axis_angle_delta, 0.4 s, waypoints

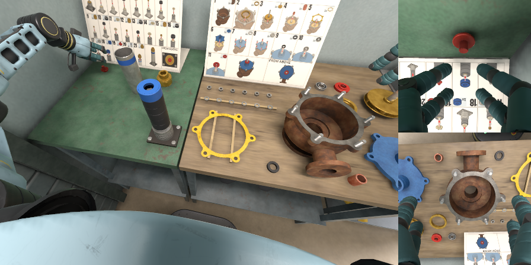R 402 -299 1120, 0 0 -100, 0 100 0, 112, tips 19 -66 131, 19 66 131, -19 66 131, -19 -66 131. L 649 559 888, 64 0 -77, 0 100 0, 29, tips 18 22 131, 19 -23 131, -19 -23 131, -19 23 131. Base. Camera 121 15 1288, 52 11 -85, 21 -98 0

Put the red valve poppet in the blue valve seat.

right position: 0.0 0.0 0.0; rotation: 0.95 0.30 -0.05 0.1; index: 0.0 0.0 0.0
left position: 0.0 -0.1 -0.7; gripper: 2.5; thumb: 0.0 -0.1 0.0; index: 0.0 0.3 0.0; middle: 0.0 0.1 0.0; ring: 0.0 -0.3 0.0
base: 0.0 0.0 0.0
